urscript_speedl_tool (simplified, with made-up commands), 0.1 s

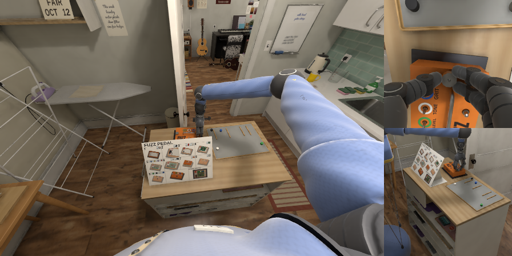R 53 788 695, -1 100 0, 6 0 -100, 16, tips 0 -21 175, 15 15 176, -15 19 177. Base. Camera 869, 0 73 68, 100 0 0

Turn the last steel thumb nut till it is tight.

speedl(in_tool([-0.006, -0.003, 0.005, 0.02, 0.04, -1.45]), a=5)
rq_move(228)
set_thumb([0.000, 0.000, 0.000])
set_index([0.000, 0.000, 0.000])
set_middle([0.000, 0.000, 0.000])
set_base([0.000, 0.000, 0.00])
